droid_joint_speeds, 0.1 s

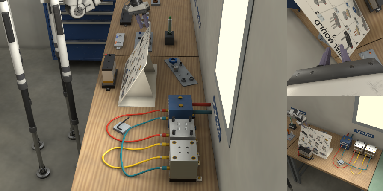R joints -9 105 66 112 84 94 31, 545 -375 298, 22 -27 -94, -63 69 -35, 30. Torso joints 662. Base. Camera -67 -2181 1230, 25 76 -59, 95 -32 -1

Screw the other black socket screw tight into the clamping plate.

[0.04, -0.06, 0.19, -0.49, 0.25, -0.07, -0.42, 0.73, -0.011, 0.000, 0.000, 0.00]
